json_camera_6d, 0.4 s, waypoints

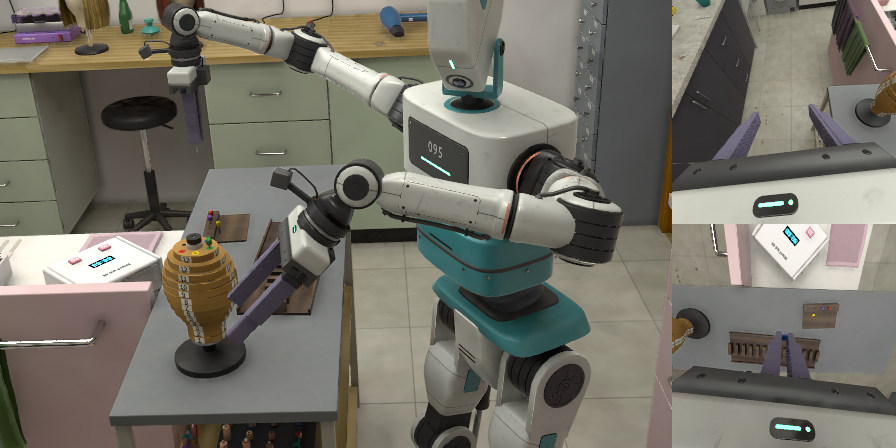R -307 -192 1951, 5 89 45, 15 -46 88, 10. L -138 127 1259, -66 70 27, -9 -44 90, 91. Base. Camera 994, -6 -89 -45
{"right": {"position": [-0.307, -0.192, 1.951], "rotation": [-0.987, -0.023, 0.156, 0.149, -0.455, 0.878], "gripper": 0.010}, "left": {"position": [-0.138, 0.127, 1.259], "rotation": [-0.747, -0.563, -0.353, -0.094, -0.435, 0.895], "gripper": 0.091}, "base": [0.000, 0.000, 0.000]}

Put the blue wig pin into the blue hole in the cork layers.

{"right": {"position": [-0.282, -0.136, 1.820], "rotation": [-0.959, 0.175, -0.223, -0.278, -0.416, 0.866], "gripper": 0.000}, "left": {"position": [-0.138, 0.127, 1.259], "rotation": [-0.748, -0.563, -0.353, -0.095, -0.436, 0.895], "gripper": 0.091}, "base": [0.000, 0.000, 0.000]}
